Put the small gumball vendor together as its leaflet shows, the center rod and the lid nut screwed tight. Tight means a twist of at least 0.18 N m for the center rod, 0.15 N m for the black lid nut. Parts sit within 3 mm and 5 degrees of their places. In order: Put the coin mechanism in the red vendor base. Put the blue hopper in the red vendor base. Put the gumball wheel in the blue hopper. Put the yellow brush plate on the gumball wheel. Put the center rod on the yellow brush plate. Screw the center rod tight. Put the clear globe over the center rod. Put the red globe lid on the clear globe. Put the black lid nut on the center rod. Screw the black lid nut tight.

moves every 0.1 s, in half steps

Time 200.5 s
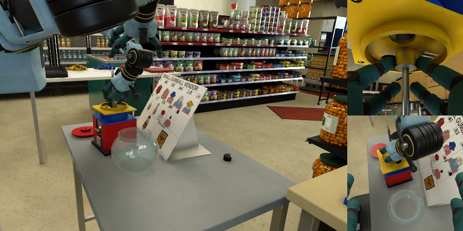C518 R475512439478566572595500530111t519430629i519569630m481569630r481430629e477491325 L444563490445575537444500417024t519521631i519480631m481487631r481514631e423487516

Lm500504500r500495500
Lm500504500r500495500
Lm500504500r500495500
Lm500504500r500495500
Li500501500m500501500r500499500
Lt500489496i500518493m500515492r500484491
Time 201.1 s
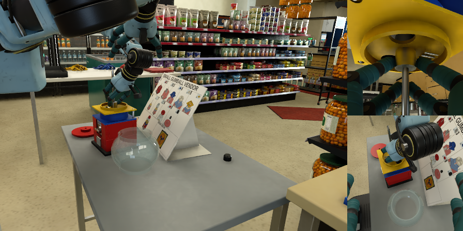C518 R475512439478566572595500530111t519430629i519569630m481569630r481430629e477491325 L444563490445575537444500417024t519521631i519480631m481492631r481507631e423487516

Lt500496500i500505500m500504500r500497499
Lt500499500i500504499m500504499r500495498
Lt500488495i500521491m500520489r500480488
Lt500477489i500536479m500534475r500466475
Lt500473485i500540472m500538468r500462467
Lt500474486i500540473m500537469r500463468
Lm500537469r500462469
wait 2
L499498504500520500500
L499498507500540500500
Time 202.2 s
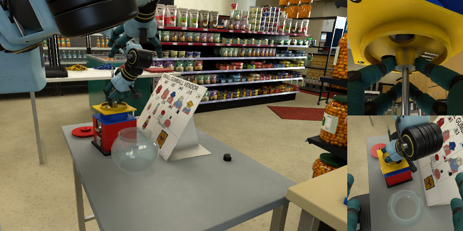C518 R475512439478566572595500530111t519430629i519569630m481569630r481430629e477491325 L444563490446575537443500418017t519517629i519484630m481495630r481504630e423487516

L499498507500560500500
L499498507498570499500
L499498507498576499500
L501498506500578500500
L501498506501578498500
